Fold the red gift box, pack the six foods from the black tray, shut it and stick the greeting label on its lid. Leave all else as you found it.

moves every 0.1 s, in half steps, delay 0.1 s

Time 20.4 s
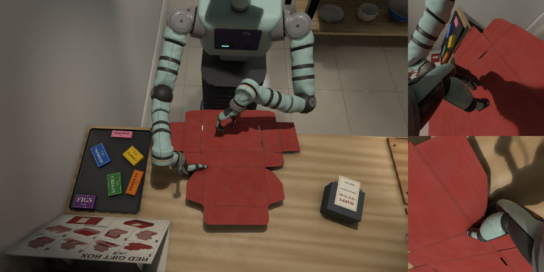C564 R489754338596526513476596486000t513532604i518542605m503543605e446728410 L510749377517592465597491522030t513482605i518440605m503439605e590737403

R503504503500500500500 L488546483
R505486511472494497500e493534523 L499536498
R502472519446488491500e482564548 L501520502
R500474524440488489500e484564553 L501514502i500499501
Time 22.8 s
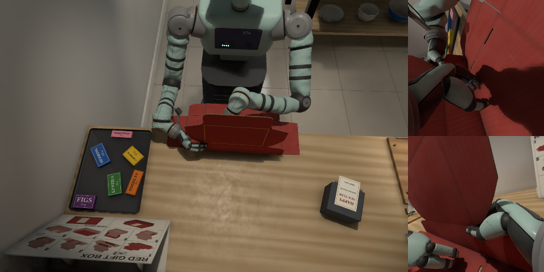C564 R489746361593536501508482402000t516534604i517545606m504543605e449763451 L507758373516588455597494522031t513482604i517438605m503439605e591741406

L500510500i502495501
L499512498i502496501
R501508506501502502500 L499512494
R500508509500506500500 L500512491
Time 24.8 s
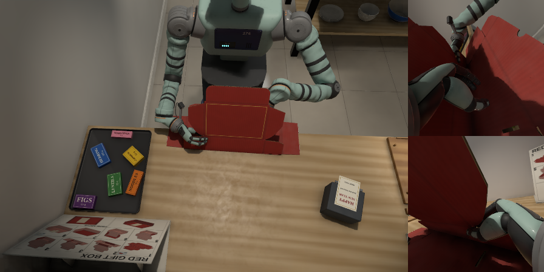C564 R490749369593537493506467406000t513532604i517542605m504544606e450767461 L544752388489595472598515514031t513482604i518439605m503439605e633740429

R503514516475486509500e479496507 L624492521522512530500e600454615
R505518520470480511500 L620494523520510530500e574462616
R504520518468478512500 L607502533516502535500e543488625
R505520515473480512500 L588510550509496540500e512516639
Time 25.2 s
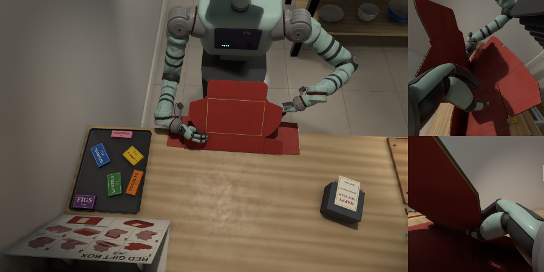C564 R490751372591542495518451415000t513531605i517543605m504545606e447766462 L566751393468593486593534511030t513482604i518440605m503439605e648733449

R502516510486488508500 L563520568502488543500e479540658
R502514505 L542530578494478544500
L528534582491472543500
L516536580491472543500
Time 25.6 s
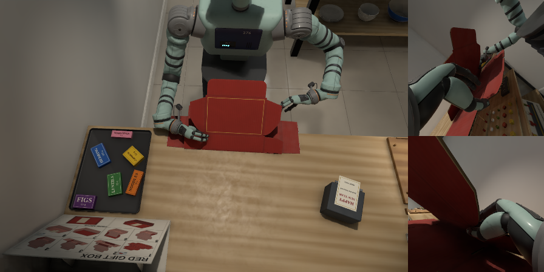C564 R490752373589545496525443422000t514534604i517545606m504547607e447766461 L578756408440577478575563520030t513482604i518440605m503439605e643741484

L487546569491476539500
L455556555492480530500
L427560537494484520500
L407558518495488513500
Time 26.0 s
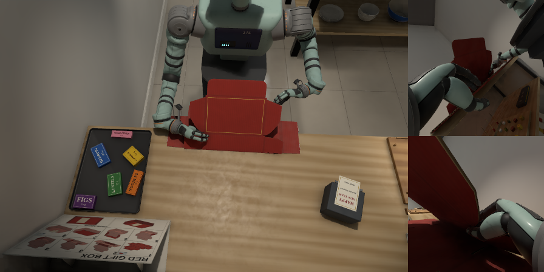C564 R490752373589545496525443422000t514534604i517546606m504547607e447766461 L572767421428557461551582526030t513482604i518440605m503439605e619748511

L396546494497494508500e430530496
L400532477e469528475
L440516483e493516479
L482502495e503504492
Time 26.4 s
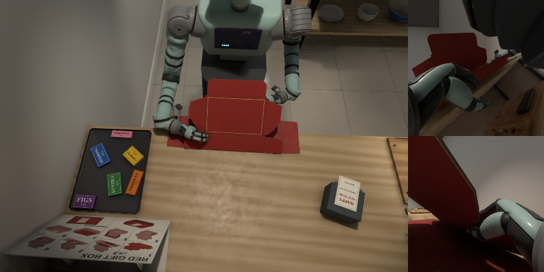C564 R490752373589545496525443422000t514534604i517546606m504548607e447766461 L550776419426552457545585526030t513482604i518440605m503439605e602755511

Le504500498
hold
L500498500
hold
hold
Lm501500500
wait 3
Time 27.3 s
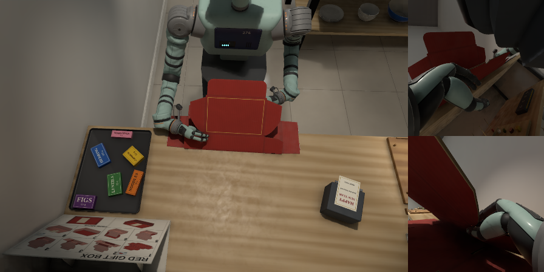C564 R490752373589545496525443422000t514534604i517546606m504548607e447766461 L550776419427553457546585526030t513482604i518440605m503440605e602756510

Lm499500500
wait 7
R503510503505500502500
R501502493522510495500 Lm501499500
R501494482541522488500
R499488474551526486500
R498486470552524488500
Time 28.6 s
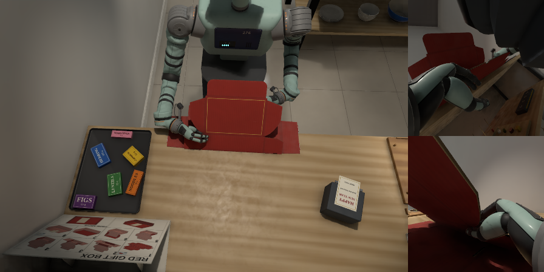C564 R490751371591541495516454412000t514532605i517543605m504546607e447766462 L550776419427553457546585526030t513482605i518440605m504439605e602756510

R497490469553522491500t501513495i500493497m500493497e479488477 Lm499500500
R496492467556520492500e481486467
R496496467556518492500
R496500467555514491500t501514494 Lm500501500
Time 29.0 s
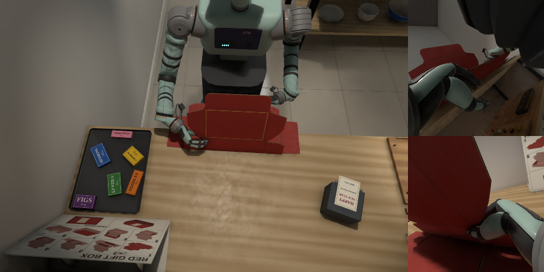C564 R489747364593535495496497400000t514533604i518543605m503545606e441762455 L550776419427553457546585526030t513482605i518440605m503439605e602756510

R496502467557512490500
R495502469553510491500
R496500482533506496500t501512495i499491497
hold
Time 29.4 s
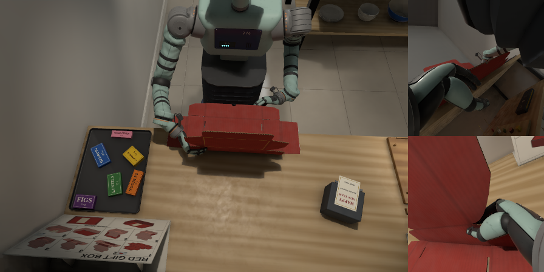C564 R488748357596530500489536407000t513533604i518544605m503545606e435756445 L550777418427553458546585526030t513482605i518440605m503440605e602756510

R501496502503502501500 Lm500499500
hold
hold
hold
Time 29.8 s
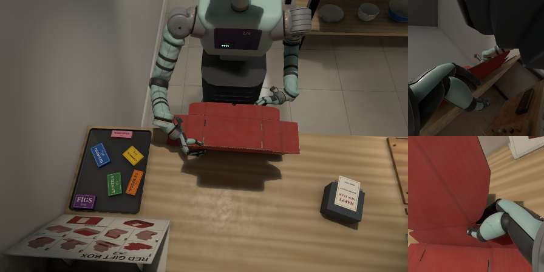C564 R489747356595530500488538408000t513533604i518543606m503544606e435756445 L550776419427553458546585526030t513482604i518440605m503439605e602756510

hold
L503500501
L504500500
R500498500t502514495m500495498
hold
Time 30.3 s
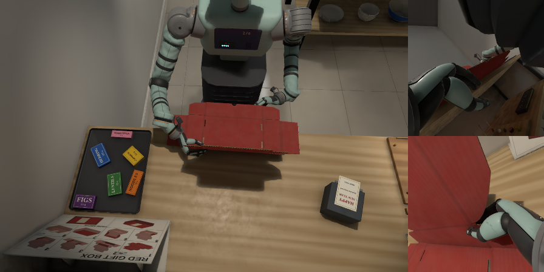C564 R488748356595530500488538408000t513533604i518543606m503544606e435756445 L550777418427553458546585526030t513482604i518440605m503439605e603756510

hold
hold
R499496503t501507497i499495498m501497498
R497494503t500501500i500499500m500499500
R497494503t500499500i500501500m500501500
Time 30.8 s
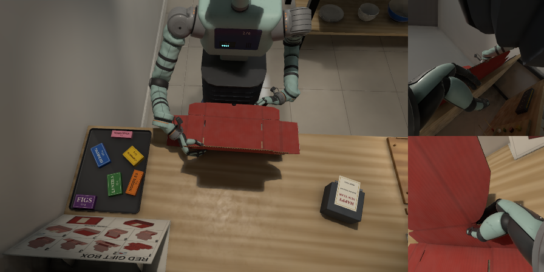C564 R488747356595530500488538408000t513532604i518544606m503544607e435755445 L550777418427553458546585526030t513482605i518440605m503439605e603756510

R496494502t500499500i500502500m500502500
R496494502t500498499i500504500m500502499
R490492502t500498500i500504500m500503500
R454480501t500492500i500509499m500510500e480488500
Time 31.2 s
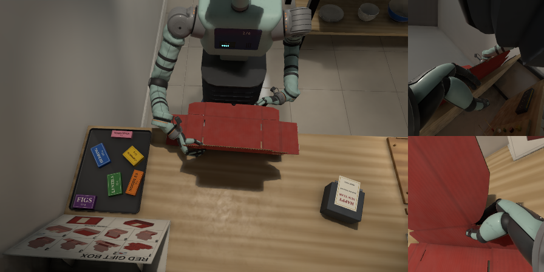C564 R487747356595530500488538408003t513530604i518544606m503546606e434755445 L550777418427553458546585526030t513482605i518440605m503439605e603756510

R419466499500498500500t500487500i500515498m500513499e460474498
R412460504502494504500t500483500i500519499m500516499e446462496
R428460515503490512500t500482500i500521500m501517499e442456493
R461464531508480523500t500481500i500520500m501518499
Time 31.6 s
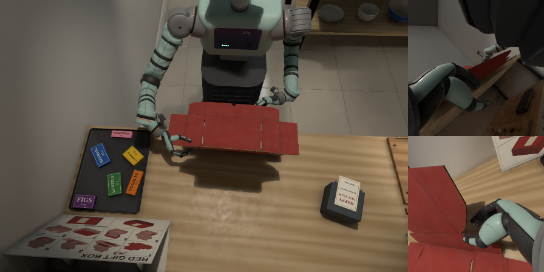C564 R469739357594534504490539408038t513513604i518563605m503564605e423747444 L550777418427553458546585526030t513482604i518440605m503439605e603756510

R493468547512470532500t500482500i500519500m501518500
R506470552514468535500t500483499i500518499m500518500
R513476549514468535500t500488499i500513499m500514500
R529486540514466535500
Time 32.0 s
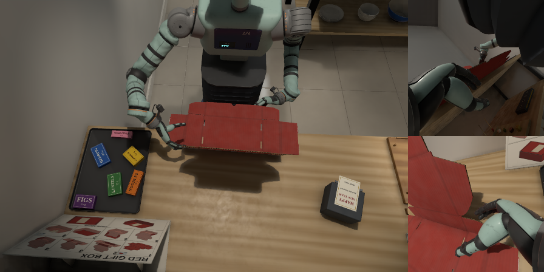C564 R468735367582552525499545411078t513493604i518585605m504584606e414737441 L550777418427553458546585526030t513482604i518440605m503439605e603756510

R545496532514466535500
R555504526514468535500e517454440
R560506521514468535500e530458434
R563506522514468535500 L501498502
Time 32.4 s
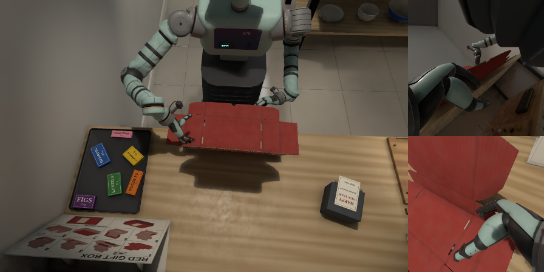C564 R477735374556567549507555417081t513490603i518589604m504589605e413724431 L550777418427553458546585526030t513482605i518440605m503439605e603756510

R563506522512468536500
R563508522511468534500
R561508523513468534500
R561508523513468534500 L501498502
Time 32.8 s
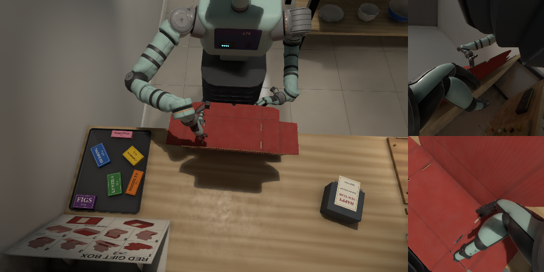C564 R491738380518572568510567427081t513490603i518589604m504589605e425711413 L550777418427553458546585526030t513482604i518440605m503439605e603756510

R563510522511468534500e580462444
R569512522509472531500e586472453
R576516523508480523500e588482461
R587522522503490512500e586500472
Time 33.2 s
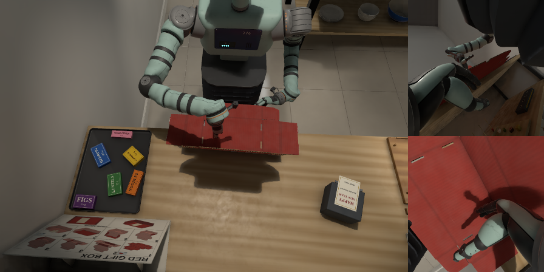C564 R504741384489567574509574434081t513490603i518589604m504589605e439705404 L550777418427553458546585526030t513482605i518440605m503439605e602756510

R590524519500496504500e580516484
R559514513
hold
hold
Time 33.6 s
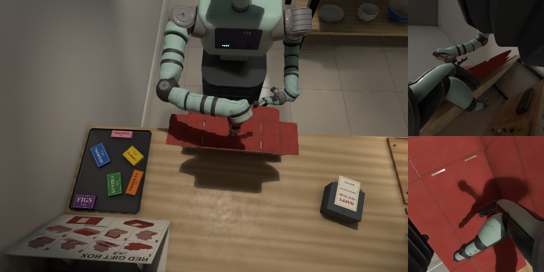C564 R519746388483565574507576435081t513490603i518589604m504589605e455705400 L550777418426553458546585526030t513482605i518440605m503439605e602756510

hold
hold
R497512503499502498500
R496524506499504498500
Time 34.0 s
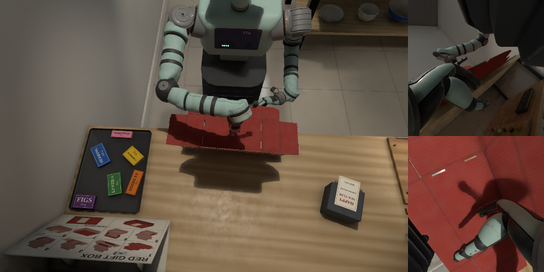C564 R518746388484566574508575435081t513490603i518589604m504589605e455706400 L550777418427553458546585526030t513482605i518440605m503439605e602756510

R498524505
R498518501
R498510501
R497506499
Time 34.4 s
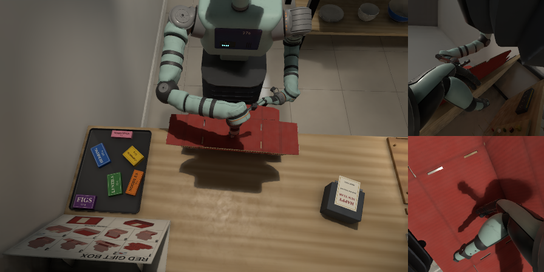C564 R518751388486566574507575434081t513490603i518587605m504588605e454710401 L550777418427553458546585526030t513482604i518440605m503439605e602756510

R496506491i500503499m500502500
R495504485503500501500i499505498m500503500
R495502478m500505499
R494502476i499509497m499507499
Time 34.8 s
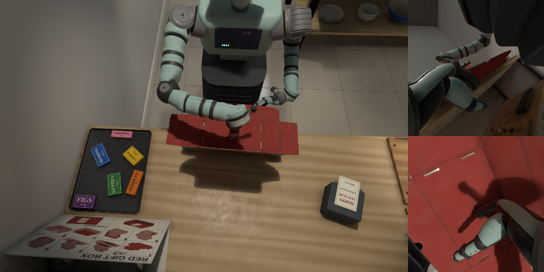C564 R518751385486566574508575435081t513490603i518583606m504585606e455710401 L550777419427553458546585526030t513482604i518440605m503439605e602756510

R495500485i499510496m499508499
R496496495i500512496m499509499
R498488501i500512495e500498500
R499482503i500511495m500508498e499494498
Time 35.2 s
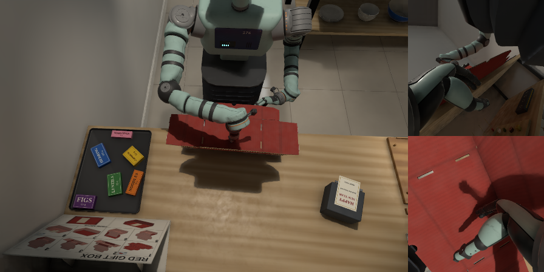C564 R517750383485566574507575435081t513490603i517590604m503590606e456709401 L550777418427553458546585526030t513482605i518440605m503439605e602756510

R500484504i500504498
Ri500498501m500498500
Rm500496501
Ri501498501m500496501
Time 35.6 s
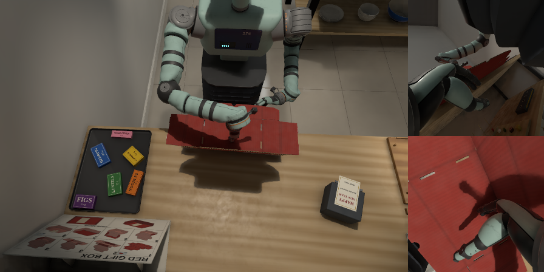C564 R517749383485566574507575435081t513489603i517591604m503593604e456708400 L550777418427553458546585526030t513482604i518440605m503439605e603756510

hold
hold
R489504490479510498500m500499500
R480510480458518495500
R475512478452520495500e454536520
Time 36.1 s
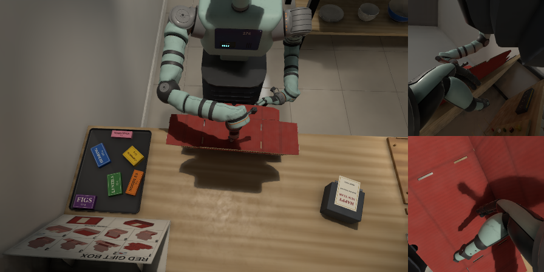C564 R516750381490573567504568427081t513489603i518589604m503590605e451711402 L550777418426553458546585526030t513482605i518440605m503439605e603756510

R478510479456520496500e463536521
R486506478474512496500
R494502476491504500500
R497500475
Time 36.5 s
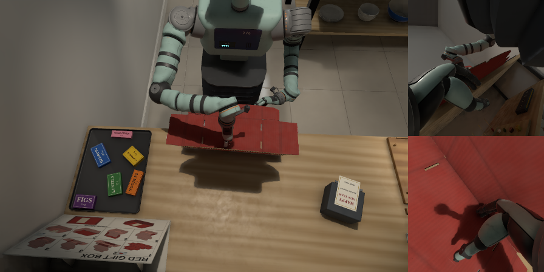C564 R513752375499588547497547412081t513490603i518589604m503590605e446716405 L550777418427553458546585526030t513482604i518440605m503439605e603756510

R499496483503498501500
R505490520521490502500
R510486557537484503500
R514484575546480504500
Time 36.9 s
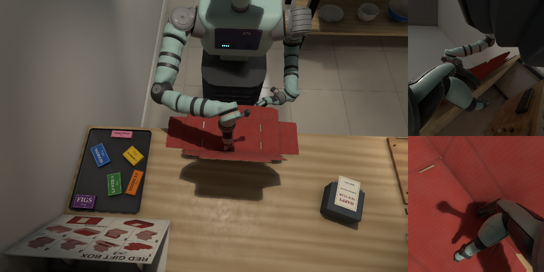C564 R513752374496585553499553415081t513490603i518589604m503589605e448714404 L550777418427553458546585526030t513482604i518440605m503439605e603756510

R515484572546480504500e521476488
R509488544528488503500e516490493
R503494516512496501500
hold
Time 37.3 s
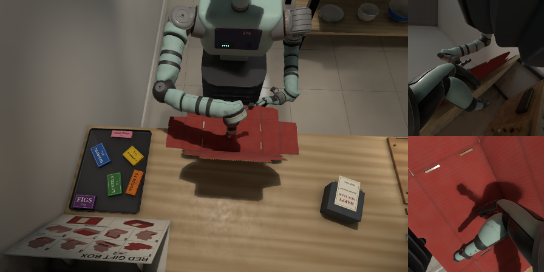C564 R515749388486567573507574433081t513489603i518589604m503589605e451709401 L550777418427553458546585526030t513482605i518440605m503439605e603756510

hold
hold
hold
R499498503
R497498503
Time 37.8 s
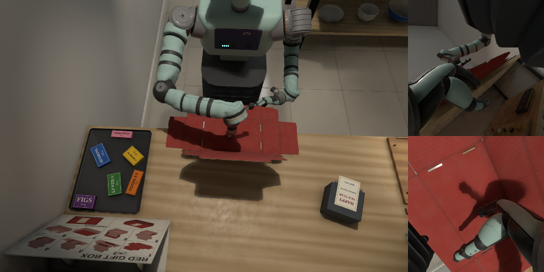C564 R515749388486565574507576435081t513489603i518589604m503589605e452709401 L550777418427553458546585526030t513482605i518440605m503439605e603756510

hold
R499498503
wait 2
B497500500
B490500500
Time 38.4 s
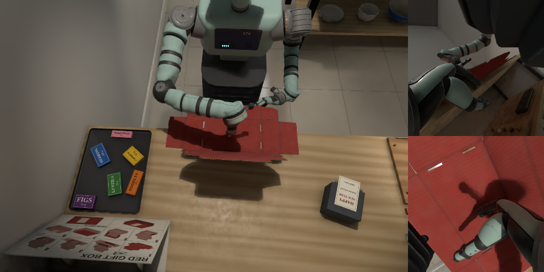C564 R515749388486565574507576435081t513489603i518589604m503589605e452709401 L550777418427553458546585526030t513482604i518440605m503439605e603756510

B485500500
B488500500
hold
hold
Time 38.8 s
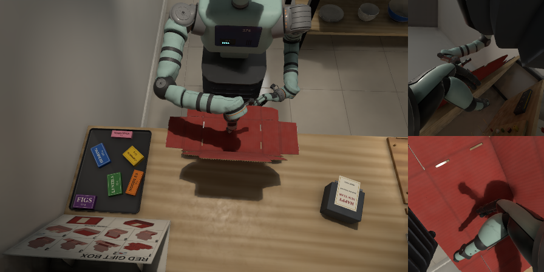C564 R516748395485566574507575434081t513489603i518589604m503589605e452709406 L551776425427553457546585526030t513482604i518440605m503439605e603756515

hold
hold
hold
hold
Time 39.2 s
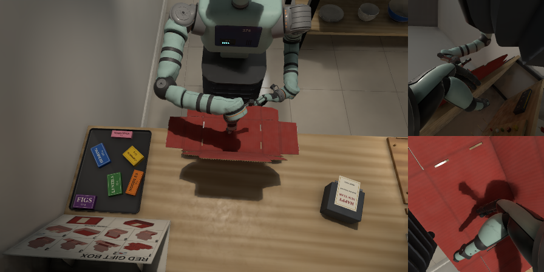C564 R516750392486565575507576435081t513489603i518589604m503589605e452709406 L550777422427553458546585527030t513482604i518440605m503439605e603756515

hold
hold
R499500498 L496496495
R497506493500496500500 L471484474501498497500e505514476
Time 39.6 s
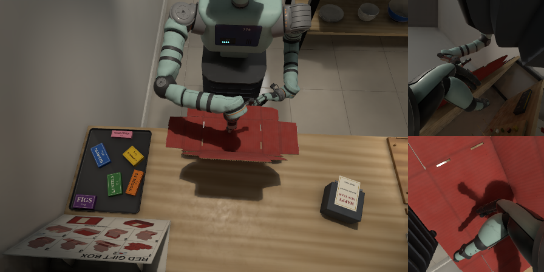C564 R516749393486565574507576435081t513489603i518589604m503589605e452709406 L550777423427553458546585526030t513482604i518440605m503439605e603756515

R494512487500494500500 L448468453504500494500
R493514490 L456444456507508486500
R497514497 L474420468510516478500
Ri500503499 L487414471512522473500e595502385
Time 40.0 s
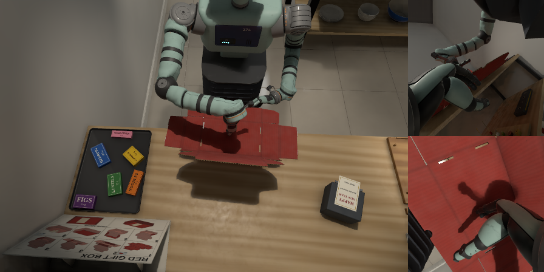C564 R515751391484566573509575435081t513489603i517587605m503588605e453711406 L543770416429558461551581528029t513482604i518440605m504441605e607760506

Ri501505498m501503500 L493420466513526470500m499495501e588494353
Rm501504500 L494434457513528466500e576482328
Ri502507498m501505500 L492446449512526464500m499494501
Ri502509497m501506499 L491458445510522463500m499493502
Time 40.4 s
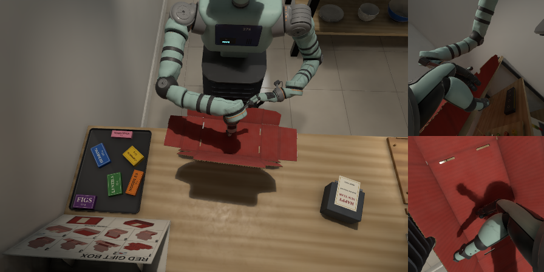C564 R515751390484567572509574433081t513489603i516584606m503586606e453711406 L541755409439576480573564522028t513482605i518440605m504443604e627758476

Ri503510496m501508499 L489470446508520464500
Ri503511496 L490480454507514466500m499494501
R495510509502500499500i503512496m501509499 L493486464505508472500
R496514515488500497500i503512495 L495492480503504483500
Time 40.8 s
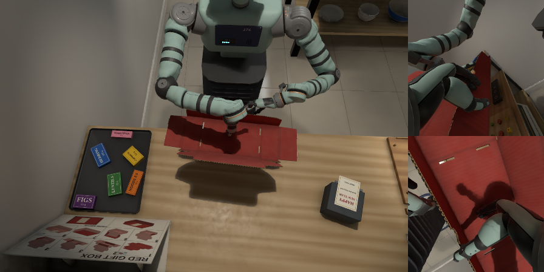C564 R515751390484567572509574433081t513490603i517584606m503586606e453711406 L540749398459591493590541513030t513482604i518440605m504440606e633746442

R496518521472500497500i503513495m501510498
R495520524465500496500i503514495e472540521 L499498498
R495522522465500496500i504514495m501511498 L500498500m499496501
R498520514481500497500 L500498515501502493500m499497501
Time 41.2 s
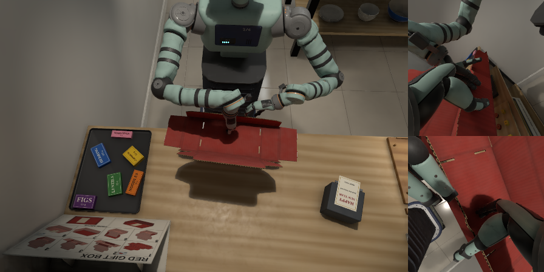C564 R515753393487584552511554416081t513489603i518589604m504589605e446717410 L540748396466594495593534512031t513482604i518440605m503438605e632742436

Rm500509499 L503498531501504488500
L506498537502504486500e510488498
Ri501505497 L506500537503504488500m499499500e507490497
Ri501504498 L502500523501502493500m500502499
